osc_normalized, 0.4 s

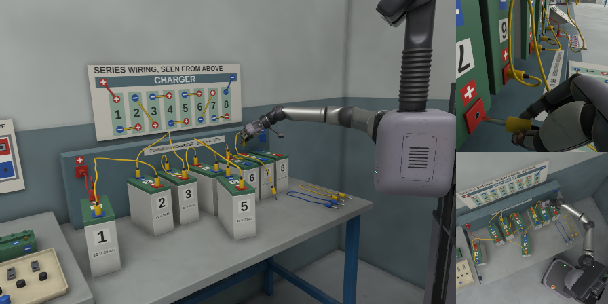R 621 -435 225, 64 -28 -72, 51 85 12, 5, tips 9 26 105, 13 48 106, 6 38 52, -8 36 47. Base. Camera 244 927 503, 31 -92 -22, -95 -31 -4

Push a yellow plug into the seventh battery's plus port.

[-0.010, -0.004, -0.075, 0.011, -0.002, -0.008, 1.00, 0.000, 0.000, 0.000, 0.000, 0.000, 0.000, 0.000, 0.000, 0.000, 0.000, 0.000, 0.000, 0.000, 0.000, 0.000]
